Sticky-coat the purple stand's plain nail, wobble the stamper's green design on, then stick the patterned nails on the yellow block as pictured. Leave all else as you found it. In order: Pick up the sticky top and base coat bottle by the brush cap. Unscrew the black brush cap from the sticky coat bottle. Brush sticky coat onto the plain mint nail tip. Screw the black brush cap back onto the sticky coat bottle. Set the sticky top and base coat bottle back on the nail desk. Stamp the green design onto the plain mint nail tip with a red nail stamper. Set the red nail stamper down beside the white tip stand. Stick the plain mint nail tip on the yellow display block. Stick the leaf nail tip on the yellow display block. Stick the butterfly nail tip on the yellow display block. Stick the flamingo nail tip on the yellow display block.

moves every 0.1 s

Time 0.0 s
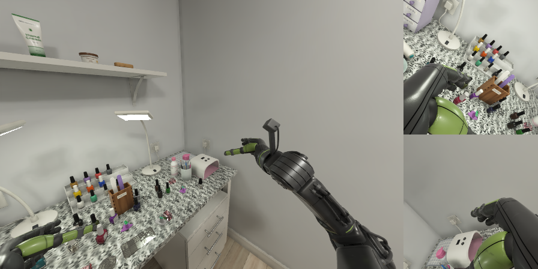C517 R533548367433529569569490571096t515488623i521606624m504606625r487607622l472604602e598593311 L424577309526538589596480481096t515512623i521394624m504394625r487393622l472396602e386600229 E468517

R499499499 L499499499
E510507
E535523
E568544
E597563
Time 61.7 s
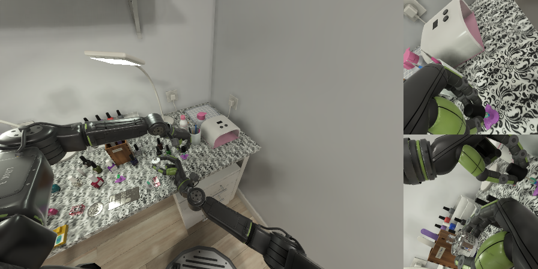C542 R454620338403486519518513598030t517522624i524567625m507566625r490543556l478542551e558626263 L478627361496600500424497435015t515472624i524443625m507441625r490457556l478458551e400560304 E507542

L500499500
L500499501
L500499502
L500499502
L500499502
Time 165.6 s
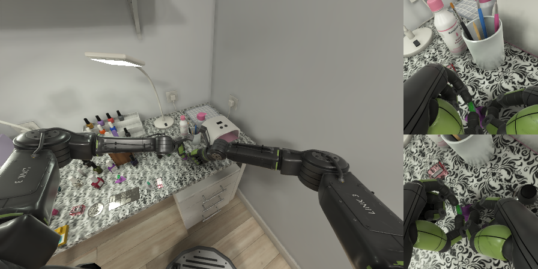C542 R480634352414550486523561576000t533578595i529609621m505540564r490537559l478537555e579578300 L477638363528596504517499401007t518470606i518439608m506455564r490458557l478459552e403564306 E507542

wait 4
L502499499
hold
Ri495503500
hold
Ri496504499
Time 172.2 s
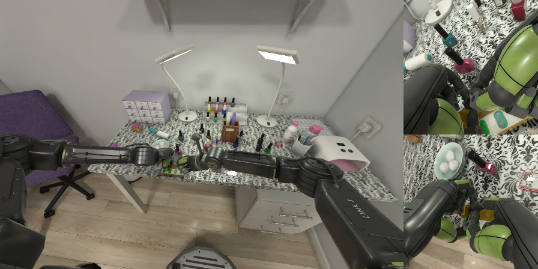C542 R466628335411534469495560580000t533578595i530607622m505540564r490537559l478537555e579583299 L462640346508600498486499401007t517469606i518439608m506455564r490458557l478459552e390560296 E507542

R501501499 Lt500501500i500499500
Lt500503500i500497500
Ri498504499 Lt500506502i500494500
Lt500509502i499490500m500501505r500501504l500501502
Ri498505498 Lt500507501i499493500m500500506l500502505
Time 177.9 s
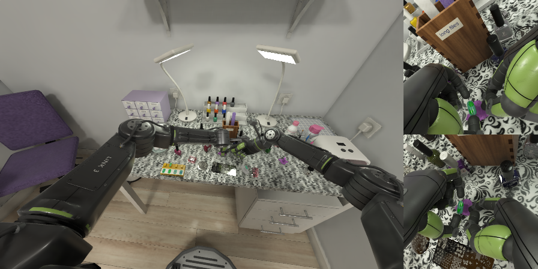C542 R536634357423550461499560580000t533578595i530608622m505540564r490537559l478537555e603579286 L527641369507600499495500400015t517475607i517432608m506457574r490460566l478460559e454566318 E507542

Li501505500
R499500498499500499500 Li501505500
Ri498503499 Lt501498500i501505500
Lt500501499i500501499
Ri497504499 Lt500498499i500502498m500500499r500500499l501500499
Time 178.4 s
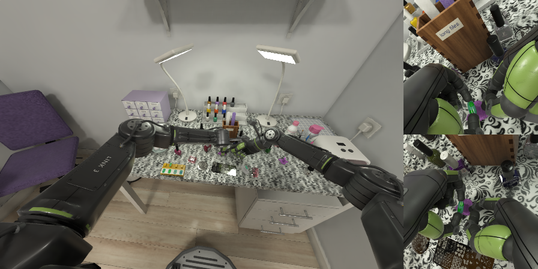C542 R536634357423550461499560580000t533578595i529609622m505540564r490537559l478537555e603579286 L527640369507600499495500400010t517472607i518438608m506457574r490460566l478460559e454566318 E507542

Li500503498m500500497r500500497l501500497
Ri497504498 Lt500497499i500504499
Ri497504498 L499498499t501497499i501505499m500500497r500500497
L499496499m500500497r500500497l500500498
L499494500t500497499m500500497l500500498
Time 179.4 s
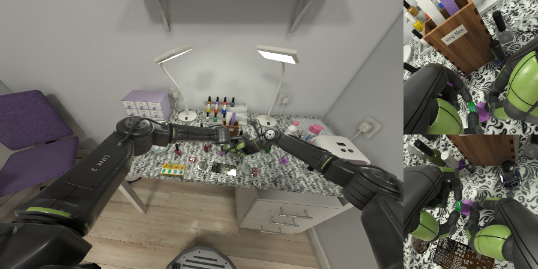C542 R536634357423550461499560580000t533578595i529609621m505540564r490537559l478537555e603579286 L527637369507600499495500400007t518470607i518438608m507457566r490460559l478459553e454564319 E507542

Lm500499499r500499499
hold
hold
R503488500 L490484497
R503475501i498504499 L480468494e474478503
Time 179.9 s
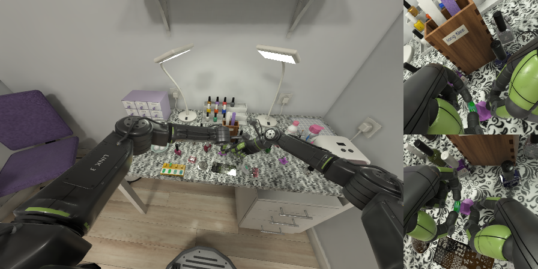C542 R536632357423550461499561579000t533578595i527612620m505540564r490537559l478537555e603578286 L526635369507600499495500400007t518470606i518438608m507456565r490459558l478459552e451563319 E507542

R486466497503499500500i500500501 L468461490500501499500e461472502
R467466490508497500500i502497502e502494501 L458463486500502500500e453473498
R454474485510496500500e499489504 L450470484500502500500e447479492
R447483484511496500500e494488509 L445479483500502500500e444485488
R443491483511496501500e488495512 L442489482499502500500e442491484
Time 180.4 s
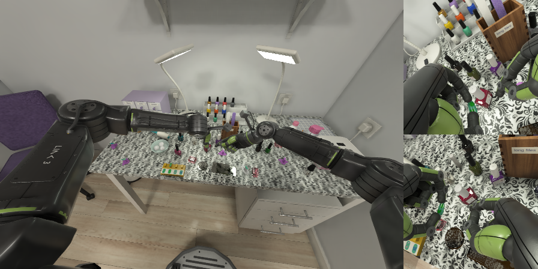C542 R522619353425555464496551586000t533578595i529611621m505540564r490537559l478537555e604572288 L506619363508600500492500400007t518470606i518438608m507456565r490459558l478459552e425550316 E507542

R442496482510496501500e482500514 L442496482499502500500e444495478
R442498482511496501500e478500516 L442500482500502501500e446498475
R444502482511496500500 L443505482499503501500e449502470
R445508482511496500500 L444512482e453507467
R447514483511496501500 L447519483500502500500e459510466
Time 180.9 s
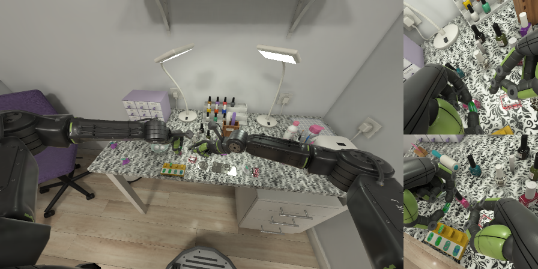C542 R487619343427562470487530594000t533578595i529610622m505540564r490537559l478537555e592572296 L472620352508600498488499401007t518470606i518438608m507456565r490459558l478459552e396550301 E507542

R453519485510496501500 L453528485500502500500e465513468
R460522487508497500500 L461535487500502500500e475514474
R469521489 L475535491
R478516491 L489527496
R489507495 L498514498
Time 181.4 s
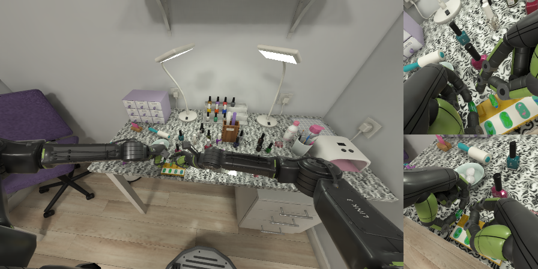C542 R467630337428565474483520596000t533578595i529610622m505540564r490537559l478537555e577584299 L455636346509600498485499401007t518470606i518438608m507456565r490459558l478459552e385557289 E507542

hold
hold
hold
hold
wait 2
L502499500
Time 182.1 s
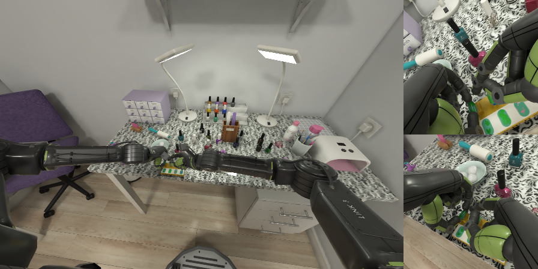C542 R466631336428565474483520597000t533578595i529610622m505540564r490537559l478537555e576585298 L455638346509600498485499401007t518470606i518438608m507456565r490459558l478459552e385557289 E507542

R502499499 L503499500
hold
R502499499
hold
hold
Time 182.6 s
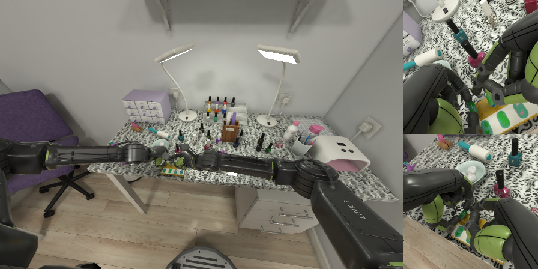C542 R467631336428565474483520597000t533578595i529610622m505540564r490537559l478537555e577585298 L455638346509600498485499401007t518470606i518438608m507456565r490459558l478459552e385557290 E507542

R500500499501500501500 L501501499
R499502499 L502504499
R495502498 L502504499
R491502496 L501502500
R491502495 L500501500
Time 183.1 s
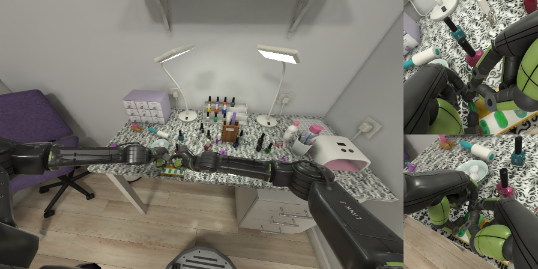C542 R464632336428564474483519597000t533578595i529610622m505540564r490537559l478537555e575587298 L455640346508600498485499401007t518470606i518438608m507456565r490459558l478459552e386558291 E507542

R493501496 L500501499
R494502496
R496504497i501500499
R500503499
R502501500 Lt499499500i501504498r500499500
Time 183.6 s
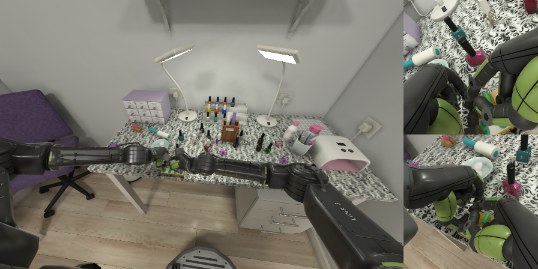C542 R462634335428564475483519597000t533578595i529609622m505540564r490537559l478537555e573589298 L455640347509600498485499401007t518470606i518438608m507456565r490459558l478459552e386559291 E507542

Lt499500500i500501499
R501500500 Lt500501500i500499500r500501500
Lt500504501i500497500r500501500
Ri499502500 Lt500506501i500495500
Lt499509500i499491499m500501504r500500503l501501502
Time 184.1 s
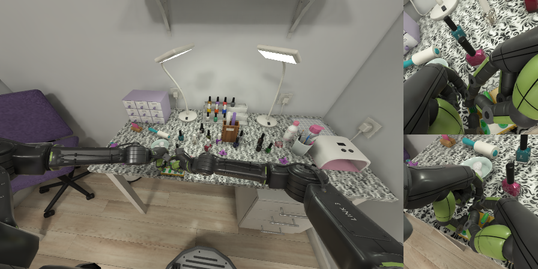C542 R462634335428564475483519597000t533578595i529609621m505540564r490537559l478537555e573589297 L455640347509600498485499401011t518472607i518436608m507456565r490459558l478459552e386559291 E507542

L501498499500500501500t499504500i499494500m500500506r500501504l501502503
Li499497500m500501507l500501505
Lm500500505r500502503
R501498499 L501497499m500500503r500500502l500500503
R502496499 L501494499m500500502r500500502
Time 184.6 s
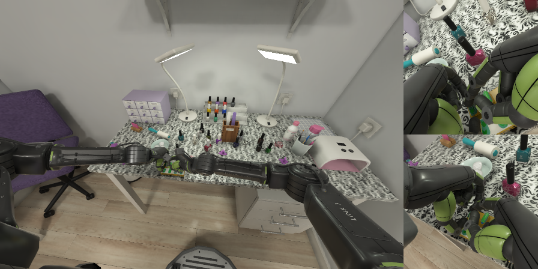C542 R462634335428564475483519597000t533578595i529611621m505540564r490537559l478537555e573589297 L455640346508600498485499401019t517477607i517429608m507457573r490461563l478461558e386558291 E507542

R506492501i499499500 L501489499r500500502
R511489503i500499500 L501486499r500500502l501500501
R518487505 L501485499
R520488506 L501488499r500499501l500500501
R514492504 L501492499
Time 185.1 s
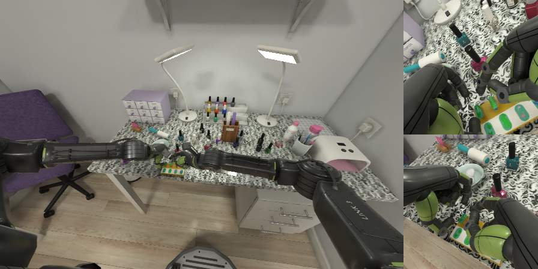C542 R469629337428565475483519597000t533578595i529610621m505540564r490537559l478537555e579584298 L455634347508600498486499401019t517477607i517429608m507457574r490460565l479461559e385556290 E507542

hold
L500499499
hold
hold
hold
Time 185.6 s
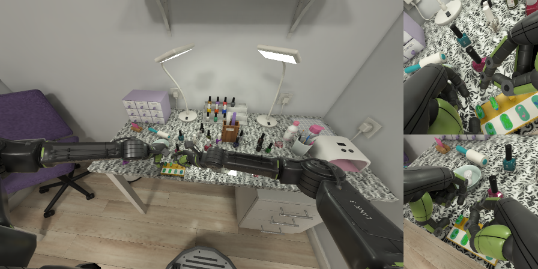C542 R470629338428564475483519597000t533578595i529610621m505540564r490537559l478537555e580584298 L455633346508600498486499401019t517477607i517429608m507457574r490460566l478461560e385556289 E507542

R506483501e506485503 L500494499
R511471502 L500490498
R509478502 L500491498
hold
R500498499
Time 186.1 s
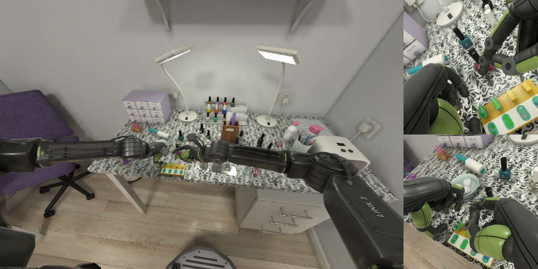C542 R473621339428564475483519597000t533578595i529610621m505540564r490537559l478537555e583578299 L455631346508600498486499401019t517477607i517429608m507457574r490460566l478461560e384555289 E507542

L501499500
hold
L501499499
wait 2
B500501500
B500506499
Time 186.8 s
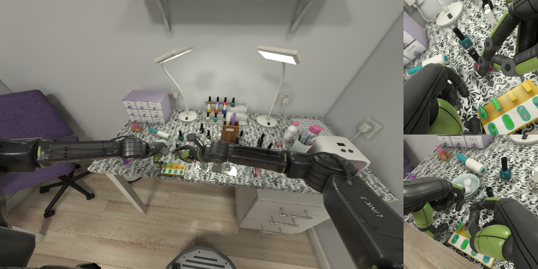C542 R473621339428564475483519597000t533578595i529610621m505540564r490537559l478537555e583578299 L455631346508600498486499401019t517477607i517429608m507457574r490460566l478461560e384555289 E507542

B500512497
B500519496
B500525495
B500532494
B500537492
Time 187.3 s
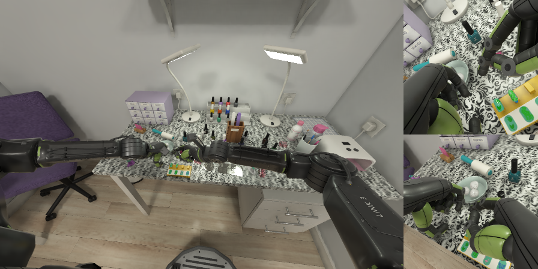C542 R472621339428564475483519597000t533578595i529610621m505540564r490537559l478537555e582578299 L455631346507600498486499401019t517477607i517429608m507457574r490460566l479461560e383555289 E507542

B500542491
B500546491
B500550490
B500554489
B500557488
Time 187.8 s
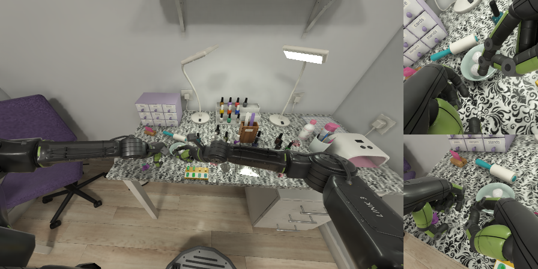C542 R472621339428564475483519597000t533578595i529610621m505540564r490537559l478537555e582578299 L455631346508600498486499401019t517477607i517429608m507457574r490460566l479461560e384555289 E507542

B500559488
B500561488
B500562487
B500562487
B500562487
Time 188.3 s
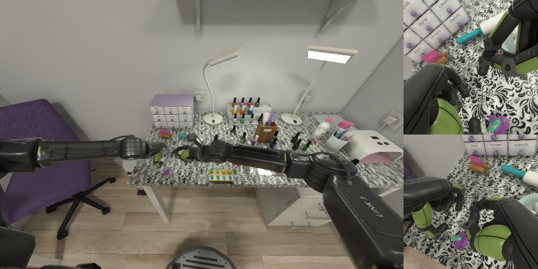C542 R473621339428564475483519597000t533578595i529610621m505540564r490537559l478537555e583578299 L455631346508600498486499401019t517477607i517429608m507457574r490460566l478461560e384555289 E507542

B500561488
B500560488
B500558488
B500555489
B500551490
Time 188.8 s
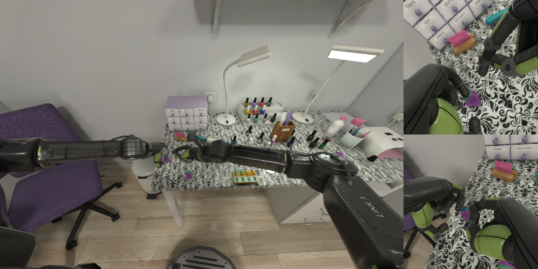C542 R473621339428565475483519597000t533578595i529610621m505540564r490537559l478537555e584578299 L455631346508600498486499401019t517477607i517429608m507457574r490460566l479461560e385555289 E507542

B500547490
B500542491
B500538492
B500532493
B500526495
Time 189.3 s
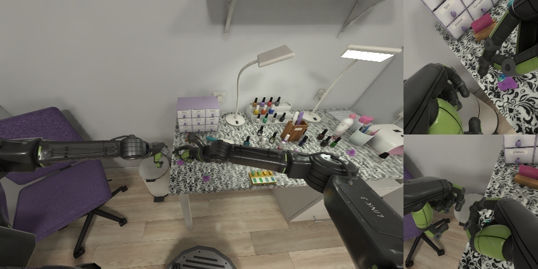C542 R473621339428564475483519597000t533578595i529610621m505540564r490537559l478537555e584578298 L456631346508600498486499401019t517477607i517429608m507457574r490460566l479461560e385555289 E507542

B500520496
B500515497
B499508498
hold
hold
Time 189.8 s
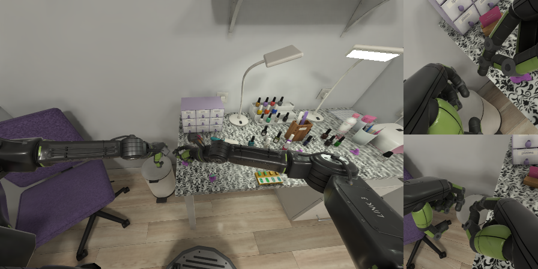C542 R473621339428564475483519597000t533578595i529610621m505540564r490537559l478537555e584578298 L456631346508600498485499401019t517477607i517429608m507457574r490460566l479461560e385555289 E507542

hold
hold
hold
hold
hold
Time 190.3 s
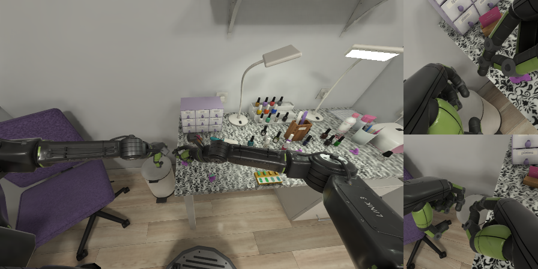C542 R473621339428564475483519597000t533578595i529610621m505540564r490537559l478537555e583578299 L455631346508600498486499401019t517477607i517429608m507457574r490460566l478461560e384555289 E507542

hold
R509506497496510501500 L509481519500497500500
R517512495493521502500 L516464538499493501500
R521514495492525503500 L522461542499486502500
R521514496492525503500 L524468535498479502500e539482534
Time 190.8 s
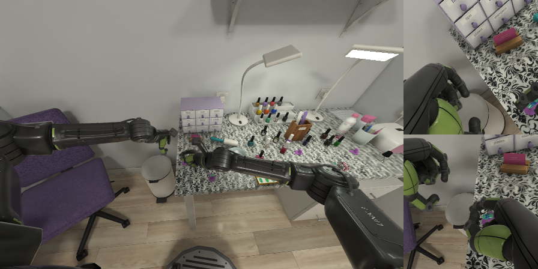C542 R478625338422561488507527596000t533578595i529610621m505540564r490537559l478537555e587588293 L460620360507600498497498400019t517477607i517429608m507457574r490460566l479461560e393550298 E507542

R516515495492523503500 L523479523498474503500
R510516496493521503500e496522488 L520489513498471503500
R497517498495514501500 L517497506498470503500
R485516499498506500500 L515501501497471503500
R488510500 L514504497497471503500
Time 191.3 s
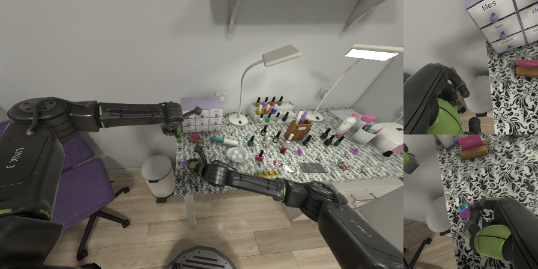C542 R480635338419558507534538586000t533578595i529610621m505540564r490537559l478537555e582599288 L470615367503600496549495413019t517477607i517429608m507457574r490460566l479461560e414547312 E507542

R496502499 L512507495498471503500
L510509492498470504500e537507512
L508511489497470503500e533507509
L506512487497471503500
L504514485497471503500
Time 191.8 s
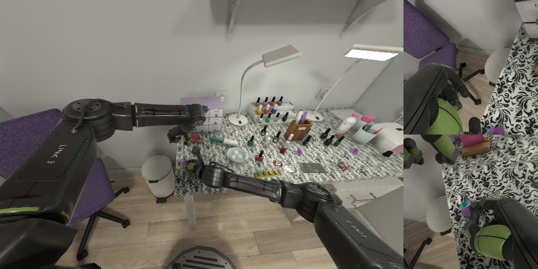C542 R478636337419558507534538586000t533578595i529610621m505540564r490537559l478537555e581600288 L474620364501600493586496449019t517477607i517429608m507457574r490460566l479461560e432551318 E507542

L503516484497471503500e524512504
L503516484497471503500e525504503
L504516484498471503500e525504502
L503517485498473503500e520513501
L502522488498480502500e513518499
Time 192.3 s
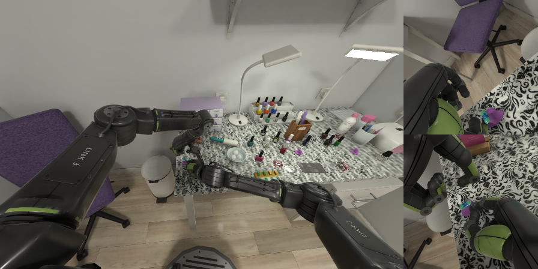C542 R478636337419558507534538586000t533578595i529610621m505540564r490537559l478537555e581600288 L476630355500599489600501507019t517477607i517429608m507457574r490460566l479461560e445557320 E507542

L501525493499488501500
L500517496500494500500
hold
R500499499
hold
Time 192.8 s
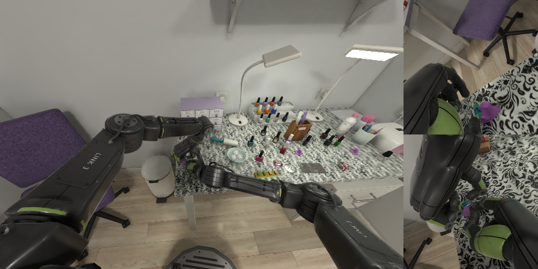C542 R479636337419558507534538586000t533578595i529610621m505540564r490537559l478537555e581600287 L477638353501599488598502519019t517477607i517429608m507457574r490460566l479461560e447562319 E507542

hold
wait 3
R499499499 L499499499
hold
hold
hold
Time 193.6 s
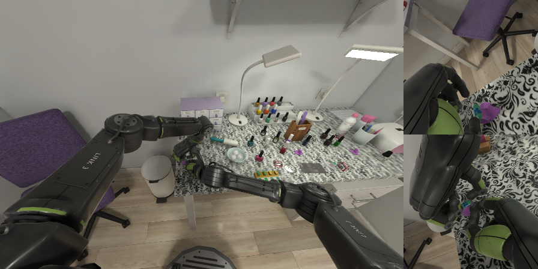C542 R478636337419558507534538586000t533578595i529610621m505540564r490537559l478537555e581600288 L476638353501599488598501518019t517477607i517429608m507457574r490460566l479461560e447562319 E507542

R498503500500504500500 L502502499499504500500
R496506500500507501500 L504506499499507500500
R496506499500505501500 L503506499500505500500
R499505499 L501504499
L500502499
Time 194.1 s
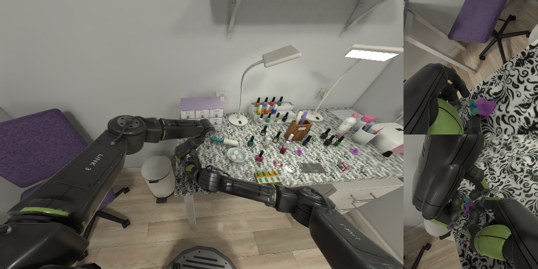C542 R477639338419557512540538583000t533578595i530609621m505540564r490537559l478537555e578603286 L477641353500599487599502511019t517477607i517429608m507457574r490460566l479461560e448564319 E507542

hold
R500501499
R500501499499500500500 Lt500495500i500505500
Ri498501500
Li500505500
Ri497501500 Li500505500
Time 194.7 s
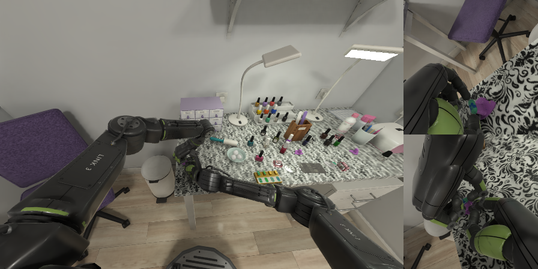C542 R477639338419557512540538583000t533578595i530609621m505540564r490537559l478537555e578604286 L477641353500599487599502512012t517473607i517434608m507457574r490460566l479461560e448564319 E507542

Lt500501500i501505500
Lt500503500i501505500
Ri497502500 Lt500500499i500501499
Ri496502500 Lt500497498i500502498m500500499r500500499l500500499
Lm500500497r500500497l501500497
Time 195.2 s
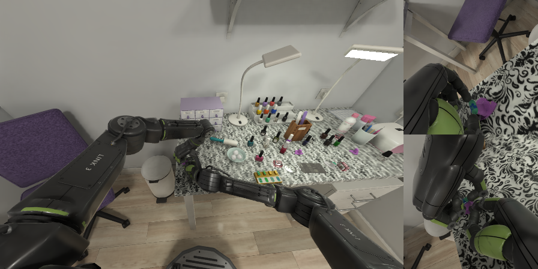C542 R477639338419557512540538584000t533578595i530610622m505540564r490537559l478537555e578603286 L477641353500599487599502512011t517473606i518438607m507457574r490460566l478461560e448564319 E507542

Lt500498499
R500501499i496501499 Li500502500m500500497r500500497l501500497
L500498500m500500497
L500496500r499499498l500499498
L500495499t501499500i501503499
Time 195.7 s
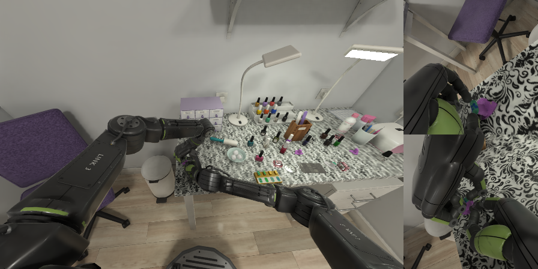C542 R477639338419557512540538584000t533578595i529610621m505540564r490537559l478537555e578603286 L478640353500599487599502512008t517471605i518440607m507457569r490460561l479460555e448563319 E507542

L500494499t500498500i500502499
L500492499t500498500
L500493499
hold
Li500503499
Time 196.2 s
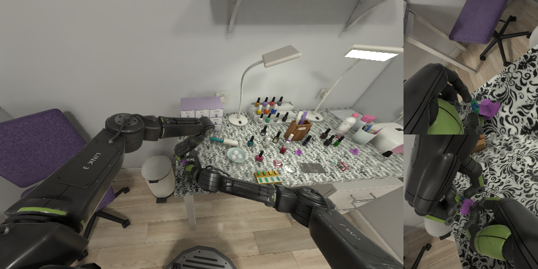C542 R477639338419557512540538584000t533578595i529610621m505540564r490537559l478537555e578603286 L478637353500599487599502512007t517470606i518439608m507457569r490459561l479460555e447562319 E507542

hold
Lm500499499
Lr500499499
Lt500498499
Ri496500500
Lm500500499l500500499
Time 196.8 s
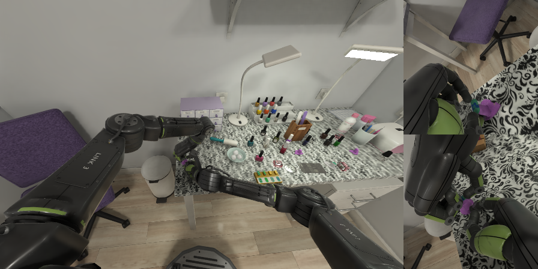C542 R477639338419557512540538584000t533578595i529610621m505540564r490537559l478537555e578603286 L477637353500599487599502512007t518470607i518439608m507456568r490458560l479460555e447562319 E507542

R504497498 L500491499t500498499i501504499
R510488497 L500476499r500500499
R515476497e516486505 L500473499t500497498i501505498
R517465496i502500500e518481507 L500485498m500500499
R514469497i503500500e515484505 Lt500497498
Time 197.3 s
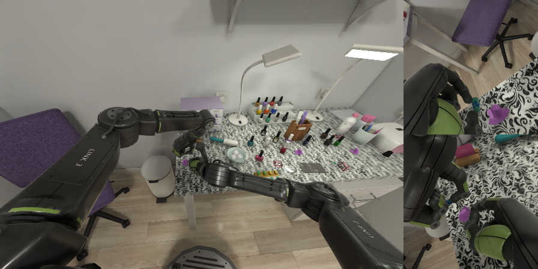C542 R483629337419557512540539583000t533578595i526610621m505540564r490537559l478537555e584598287 L477629353500599487599501512005t518468606i518441608m507456567r490459559l478460554e445557320 E507542

R506484498 Lt500497499i501505498r500499499l500499499
R501496499i502500500 Lm500500499
hold
Lt500497499i500503499r500500499
hold
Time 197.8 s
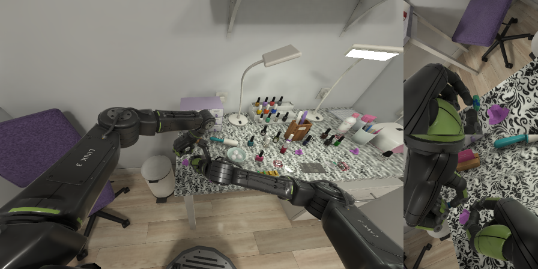C542 R484625337419557512540539583000t533578595i529610621m505540564r490537559l478537555e586596288 L477629353500599487599502512000t518465605i519445607m507456565r490458558l478459553e445557319 E507542

R500499499 Li500503499
Lt500497499
Li500503500
Lm500500499l501500499 B499498496
Lt500497500 B497494484
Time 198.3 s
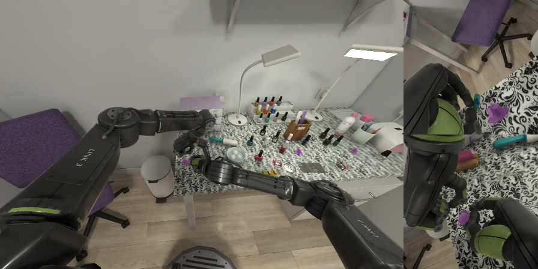C542 R485625336419558512540539583000t533578595i529610621m505540564r490537559l478537555e586596288 L478629353500599487599501512000t518464605i519447607m507456565r490458558l478459552e445557319 E507542

Li500503499 B494488468
B492482452
L503498498 B490477441
Lm500500501r500500501l500500501 B488475435
Lm500500502l500501502 B487475435
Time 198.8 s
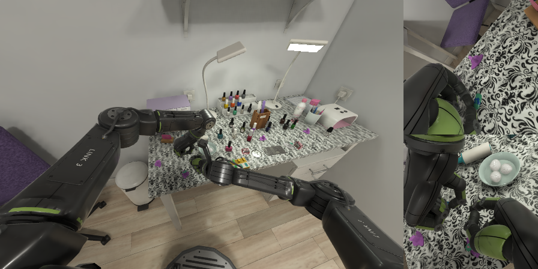C542 R484625336419557512540539583000t533578595i529610621m505540564r490537559l478537555e582596290 L477629353500599487599502512000t518462605i519448607m507456565r490458558l479459553e441557318 E507542

Lm500500503r500500502 B488477439
B490481447
B493485459
Lr500501501l500500501 B496491475
Lm500500501
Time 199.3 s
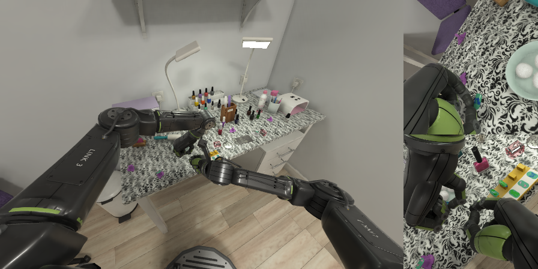C542 R484625337419557512539539583000t533578595i529610621m505540564r490537559l478537555e585596288 L477629353499599487599502512000t518462605i519448607m507456567r490458560l478460554e444558320 E507542

hold
hold
Ll501500500
hold
hold
